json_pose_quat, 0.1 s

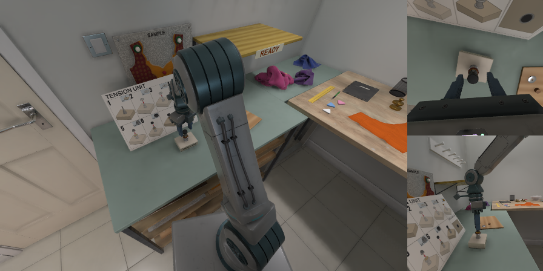R 530 122 93, 0 0 -100, 61 -79 -1, 50. Base. Camera 1 136 641, 65 -12 -75, -19 -98 0
{"arm": {"position": [0.530, 0.122, 0.093], "rotation": [0.003, -0.946, -0.325, 0.002], "gripper": 0.050}, "base": [0.000, 0.000, 0.000]}

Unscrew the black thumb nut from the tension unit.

{"arm": {"rotation": [0.003, -0.969, -0.245, 0.001]}}
